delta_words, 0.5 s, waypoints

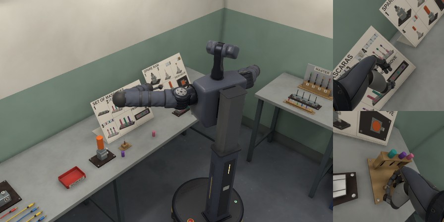R 314 1474 2208, 1 100 -4, -8 4 100, 1, tips 18 33 107, 19 55 108, 6 44 70, -10 40 62, -21 39 56. L -151 1325 1889, 1 100 0, 45 0 -89, 31, tips 15 -24 125, 24 -70 125, 7 -70 125, -10 -41 66, -22 -39 60. Base. Camera 1494, 0 59 81, 100 0 0

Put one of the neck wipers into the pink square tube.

R left 24 up 71 near 19 tipleft 1 close 1t500501499i500497498m500501497r500501497l500501498 L right 0 tipaway 0t499500500i500500500m500500500r500500499l500500500 B500500500
